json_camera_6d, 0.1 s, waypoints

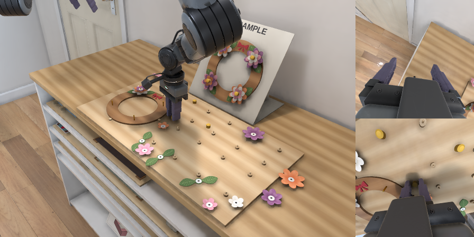R -14 -15 1051, 0 82 57, 55 48 -69, 23. L -410 -497 1402, 22 51 83, 87 28 -40, 94. Base. Camera 612, 0 -82 -57
{"right": {"position": [-0.014, -0.015, 1.051], "rotation": [0.838, -0.309, 0.450, 0.546, 0.480, -0.687], "gripper": 0.023}, "left": {"position": [-0.410, -0.497, 1.402], "rotation": [0.440, -0.813, 0.382, 0.870, 0.282, -0.404], "gripper": 0.094}, "base": [0.000, 0.000, 0.000]}

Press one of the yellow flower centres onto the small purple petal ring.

{"right": {"position": [-0.015, -0.014, 1.051], "rotation": [0.841, -0.307, 0.446, 0.541, 0.482, -0.689], "gripper": 0.012}, "left": {"position": [-0.410, -0.496, 1.403], "rotation": [0.441, -0.812, 0.382, 0.870, 0.282, -0.404], "gripper": 0.094}, "base": [0.001, 0.000, 0.000]}
